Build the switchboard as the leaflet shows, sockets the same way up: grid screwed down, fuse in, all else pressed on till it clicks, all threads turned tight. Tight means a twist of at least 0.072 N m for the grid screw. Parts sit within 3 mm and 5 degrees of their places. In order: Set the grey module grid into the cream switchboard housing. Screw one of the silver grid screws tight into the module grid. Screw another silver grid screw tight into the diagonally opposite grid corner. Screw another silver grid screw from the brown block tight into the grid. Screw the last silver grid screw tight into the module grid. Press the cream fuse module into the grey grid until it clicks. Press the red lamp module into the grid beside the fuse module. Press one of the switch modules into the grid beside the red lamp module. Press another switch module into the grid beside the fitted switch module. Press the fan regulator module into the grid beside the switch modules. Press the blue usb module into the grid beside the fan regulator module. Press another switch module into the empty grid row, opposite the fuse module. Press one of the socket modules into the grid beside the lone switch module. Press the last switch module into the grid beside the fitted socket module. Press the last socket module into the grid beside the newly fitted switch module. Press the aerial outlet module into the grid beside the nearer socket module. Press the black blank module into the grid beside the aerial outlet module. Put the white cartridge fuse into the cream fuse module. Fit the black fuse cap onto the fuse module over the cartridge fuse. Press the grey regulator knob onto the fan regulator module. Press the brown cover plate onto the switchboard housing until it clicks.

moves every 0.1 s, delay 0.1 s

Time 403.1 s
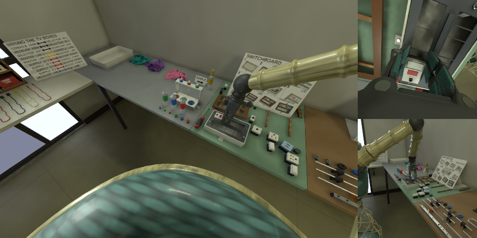C551 R571637364501600500446500416055e635507293

hold
hold
hold
R500496499
R500491499
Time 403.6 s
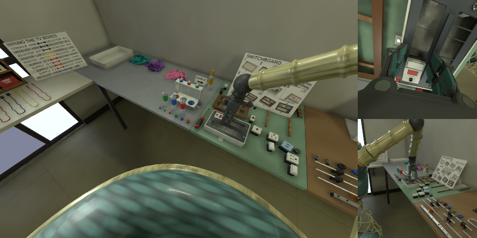C551 R572636364501600500446500416056e635506292

R502489498500505500500
R506492495500512500500e503493491
R511495490500522500500e503491487
R517498484500533500500e502486483
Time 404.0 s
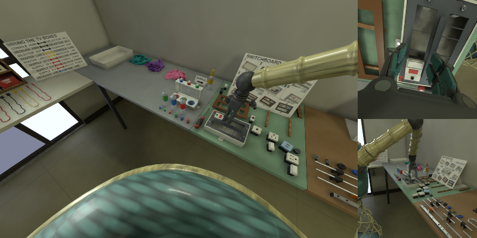C551 R574633361501600500432500427056e636503288

R521499480500541500500e500482480
R523498478500546500500e498479478
R525499477500549500500e496478478
R526499477500549500500e493478479
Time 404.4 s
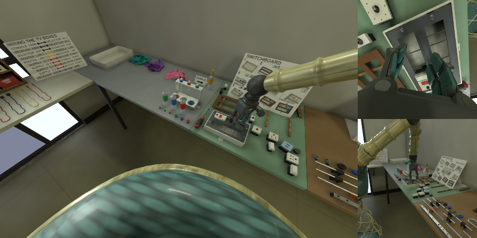C551 R584633352500600500401500485056e636495279

R526499477500549500500e490477480
R525499477499549500500e488477482
R525499477499549500500e485477484
R525499477499549499500e482477486
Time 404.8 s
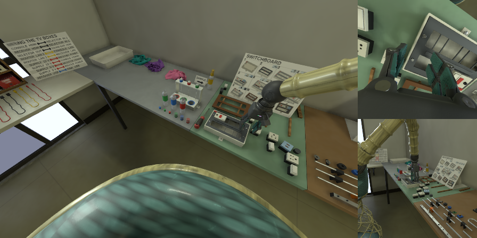C551 R595632342500600500417500556056e631485270

R525499477499549499500e480477488
R525499477500549499500e479478490
R526499478500549499500
R525499477499549500500
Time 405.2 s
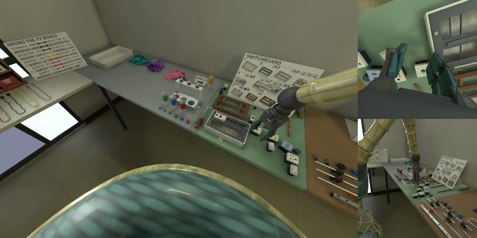C551 R607632332500600500476500597056e623476266

R523499479499545500500e479485495
R520499482499538499500e483488497
R515501487500528499500
R509506492500518499500
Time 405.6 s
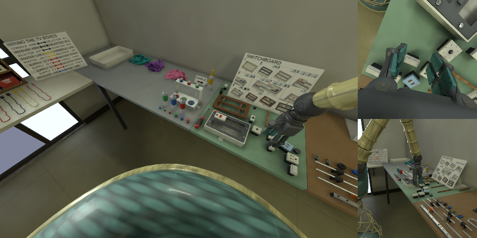C551 R615632324500600500533500594056e616470264

R504511496499509500500
R501512498499503500500
R500509499
R499504500
